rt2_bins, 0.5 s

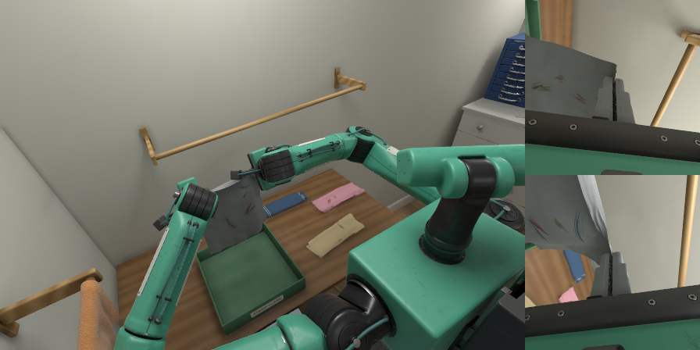R 525 203 1252, 83 0 -56, 56 0 83, 2. L 524 409 1248, 83 1 -55, 55 1 83, 2. Base. Camera -106 431 1730, 74 -30 -60, -46 -88 -13

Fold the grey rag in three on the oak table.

0 128 129 125 128 128 128 248 128 128 125 128 128 128 248 128 128 128
